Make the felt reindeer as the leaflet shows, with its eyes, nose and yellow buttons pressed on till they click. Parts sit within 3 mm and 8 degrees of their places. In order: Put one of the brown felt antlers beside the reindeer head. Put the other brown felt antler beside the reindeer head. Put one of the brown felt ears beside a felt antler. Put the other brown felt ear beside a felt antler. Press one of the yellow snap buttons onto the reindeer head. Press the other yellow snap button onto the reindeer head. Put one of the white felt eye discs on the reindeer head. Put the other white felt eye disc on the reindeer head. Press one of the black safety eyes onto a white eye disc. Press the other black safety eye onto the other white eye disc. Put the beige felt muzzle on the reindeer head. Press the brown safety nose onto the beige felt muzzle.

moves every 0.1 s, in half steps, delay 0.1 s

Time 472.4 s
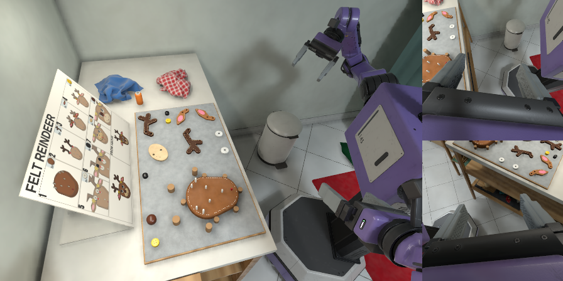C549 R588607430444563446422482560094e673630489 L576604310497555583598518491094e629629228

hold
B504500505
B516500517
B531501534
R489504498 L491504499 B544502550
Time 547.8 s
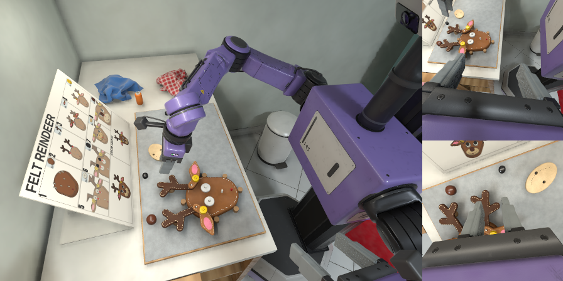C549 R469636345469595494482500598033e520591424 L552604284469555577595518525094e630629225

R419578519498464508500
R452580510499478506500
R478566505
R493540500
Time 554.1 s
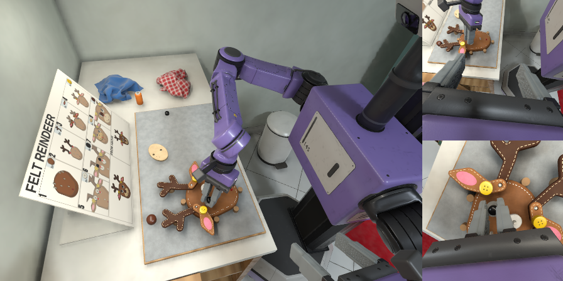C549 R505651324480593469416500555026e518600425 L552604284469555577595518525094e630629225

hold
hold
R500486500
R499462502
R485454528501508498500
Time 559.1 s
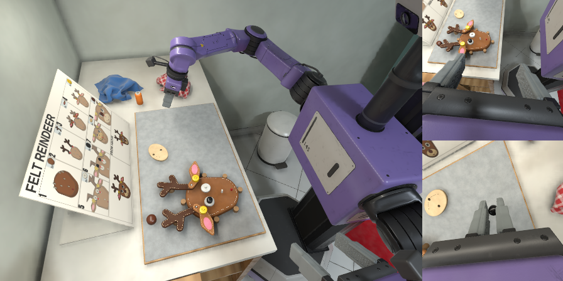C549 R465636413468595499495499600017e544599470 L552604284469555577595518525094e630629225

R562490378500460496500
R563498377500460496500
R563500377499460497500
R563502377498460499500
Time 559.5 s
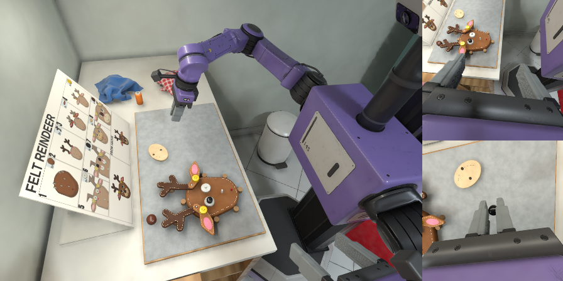C549 R476634390471596493471498596017e539596464 L552604284469555577595518525094e630629225

R563502377497460498500
R562502374497460498500
R562502374497460501500e460494434
R562502374496458502500e461500430
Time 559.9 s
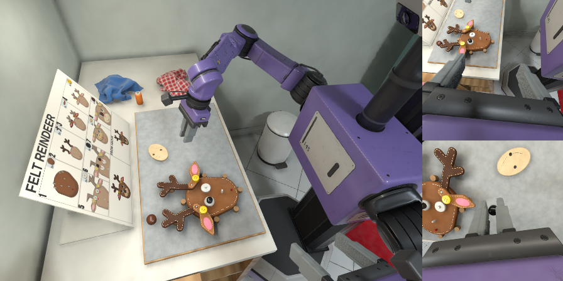C549 R487634367475596485448499585017e532593454 L552604284469555577595518525094e630629225

R563508377496460502500
R561520380496460502500
R553542397496466502500
R541560417495474501500
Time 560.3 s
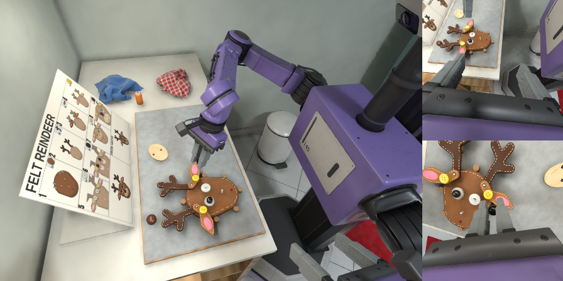C549 R497636345478595478428499569017e525592441 L552604283469555577595518525094e630629225

R524564449495484501500
R511556474
R503536490
R501516498500498500500
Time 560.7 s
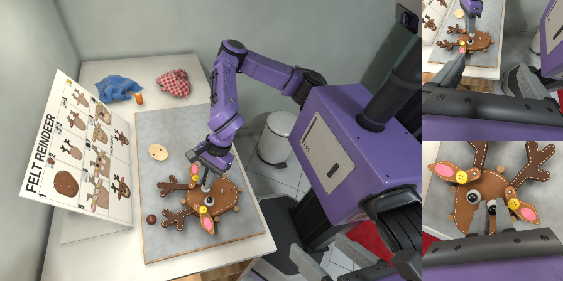C549 R501647336480594474422500562017e521597434 L552604283469555577595518525094e630629225

R500504500
hold
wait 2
R499502502
R499506502
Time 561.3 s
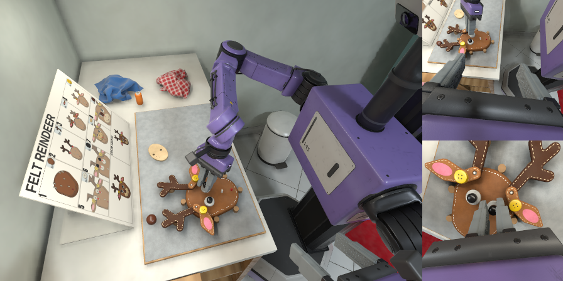C549 R502648335480595474421500561017e521598433 L552604283469555577595518525094e630629225

R499510502
R500512500
R500514500
R500514500
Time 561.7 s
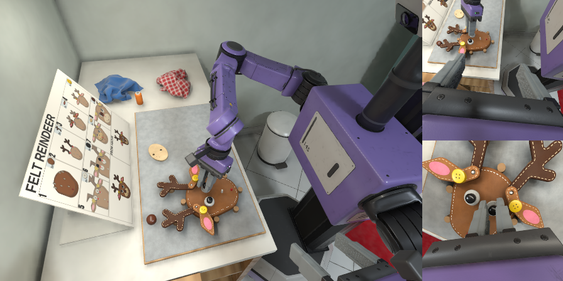C549 R502650336480595474421500561017e520598434 L552604283469555577595518525094e630629225

R500514500
R500518500
R500522500
R500526500
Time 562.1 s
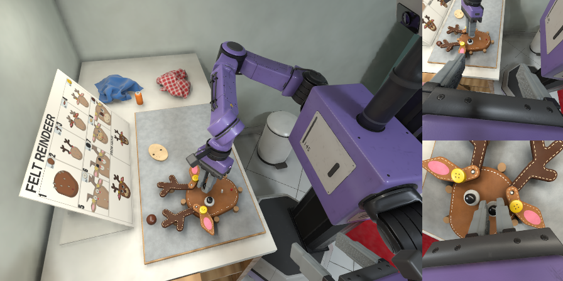C549 R502651336479594474421499561017e520599434 L553604284469555577595518525094e630629225

R500528500
R498502499500500500500
R498502499501500498500
hold
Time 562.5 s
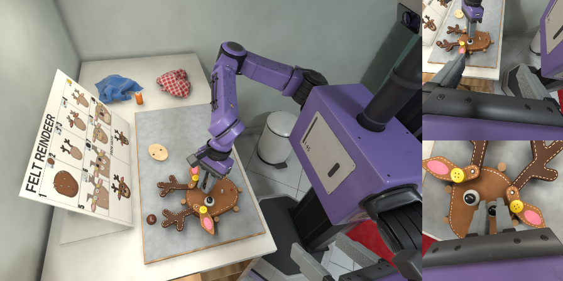C549 R502651336479594474421499561017e520599434 L553604284469555577595518525094e630629225

hold
hold
hold
R500502500500500500510
R500502500500500500507
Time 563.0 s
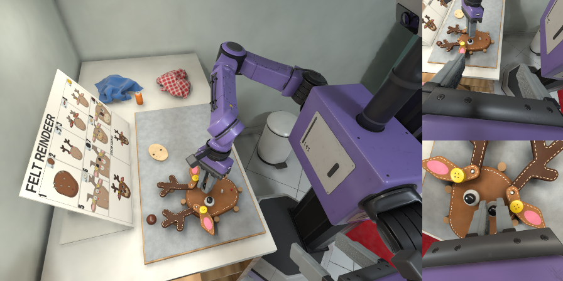C549 R502651336479594474421500561017e520599434 L552604284469555577595518525094e630629225

hold
hold
R499500502
R499482502
R499460502501502498503
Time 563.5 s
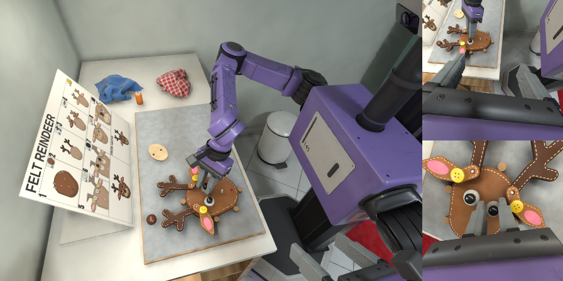C549 R502651335479594474421500561024e520599434 L552604283469555577595518525094e630629225

R490442508502512497500
R477440519503526495507
R458460538503546490500
R441486551505564489508
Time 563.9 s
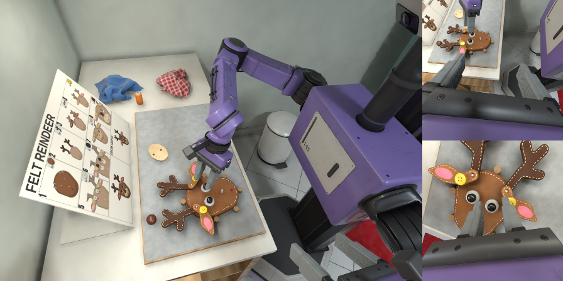C549 R500642337479595476426500567034e521595434 L552604283469555577595518525094e630629225

R432506562507576488500
R428514564508580491507
R429516562508582495500
R429518562508582498507
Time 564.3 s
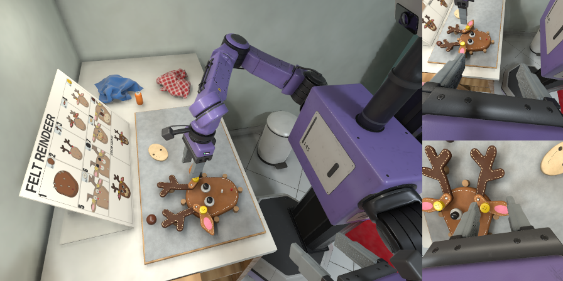C549 R489642348479597489461502592049e522593435 L552604284469555577595518525094e630629225

R429518562507580500500
R428518564507580504507
R430518565506580509500
R431520564507580511506
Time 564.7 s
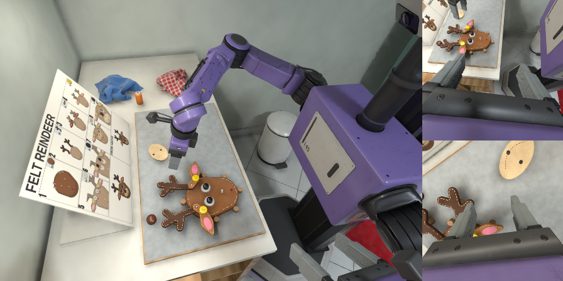C549 R476645359478597504512499599063e522593434 L552604283469555577595518525094e630629225

R433524560506576513500
R438528556506570513503
R451532545504556512500
R464534532504540509500
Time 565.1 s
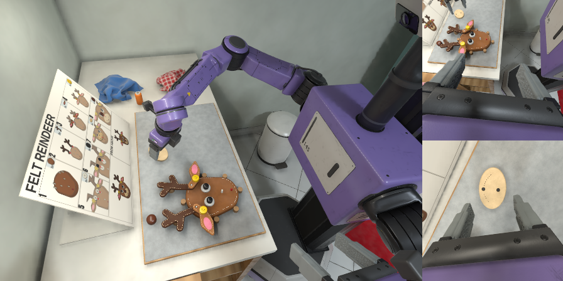C549 R464649371477595519558498582072e521594432 L552604283469555577595518525094e630629225

R481526516503522507500
R491512506
hold
R500500500499500502500
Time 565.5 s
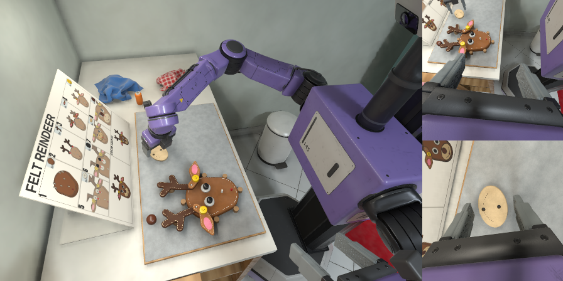C549 R459654375477594525572499569072e520596430 L552604283469555577595518525094e630629225

hold
hold
R500510500500498500497
R499520497500498500496
